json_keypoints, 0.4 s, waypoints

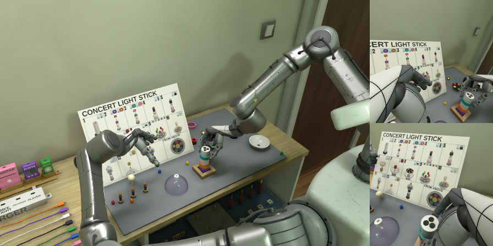R 606 -2 107, -1 50 -87, 100 1 -1, 22, tips 14 23 134, 16 75 135, 7 48 68, -12 47 60. L 626 216 215, -29 -65 -71, -91 41 -1, 104, tips 9 10 133, 25 -112 135, 6 -113 135, -11 -113 131. Base. Camera -137 686 986, 64 -50 -59, -60 -80 3
{"right": {"points": [607.9, -61.9, 211.3, 585.0, -2.0, 107.7, 627.4, -1.5, 107.3], "thumb": [14.1, 23.2, 134.0], "index": [16.4, 75.3, 135.2], "middle": [6.8, 48.3, 67.6], "ring": [-11.5, 46.9, 60.1]}, "left": {"points": [660.1, 293.1, 300.1, 569.3, 241.1, 214.9, 682.0, 190.1, 215.6], "thumb": [8.8, 10.0, 133.1], "index": [24.9, -112.4, 134.9], "middle": [6.5, -112.7, 135.3], "ring": [-11.3, -113.3, 131.3]}, "base": [0.0, 0.0, 0.000]}

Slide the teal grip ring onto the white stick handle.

{"right": {"points": [606.1, -62.1, 182.5, 592.3, -2.3, 78.5, 619.2, -2.2, 78.4], "thumb": [15.0, 41.0, 130.0], "index": [17.8, 58.5, 131.2], "ring": [-11.6, 47.0, 60.1]}, "left": {"points": [659.8, 292.4, 300.6, 568.9, 240.4, 215.4, 681.6, 189.4, 216.1], "middle": [6.5, -112.6, 135.3]}, "base": [0.1, -0.1, 0.000]}
